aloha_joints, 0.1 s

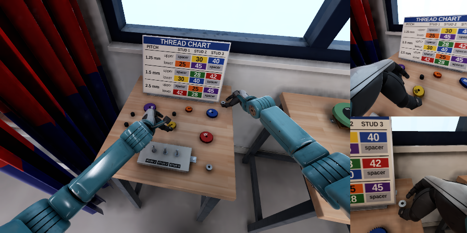R joints 45 27 -33 58 27 -31 70, 696 -287 774, 40 51 -76, 78 -62 0, 20, tips 15 22 124, 15 71 125, 6 44 74. L joints 33 11 -47 93 -5 -58 94, 568 6 807, 30 -59 -76, -89 -45 0, 41, tips 15 -8 124, 15 -85 125, 6 -44 74. Torso joints 280. Base. Head -4 50. Camera 156 -5 1331, 64 -4 -77, -7 -100 0
[0.575, 0.198, -0.812, 1.624, -0.094, -1.009, 1.649, 0.43, 0.015, -0.008, 0.124, 0.015, -0.085, 0.125, 0.006, -0.044, 0.074, 0.780, 0.463, -0.571, 1.010, 0.479, -0.535, 1.214, 0.21, 0.015, 0.022, 0.124, 0.015, 0.071, 0.125, 0.006, 0.044, 0.074, 0.280, 0.000, 0.000, 0.000, -0.069, 0.872]

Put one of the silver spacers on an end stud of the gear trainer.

[0.575, 0.199, -0.812, 1.624, -0.094, -1.008, 1.649, 0.43, 0.015, -0.009, 0.124, 0.015, -0.086, 0.125, 0.006, -0.044, 0.074, 0.803, 0.426, -0.579, 0.935, 0.473, -0.495, 1.201, 0.16, 0.015, 0.025, 0.124, 0.015, 0.066, 0.125, 0.006, 0.043, 0.074, 0.280, 0.000, 0.000, 0.000, -0.069, 0.872]
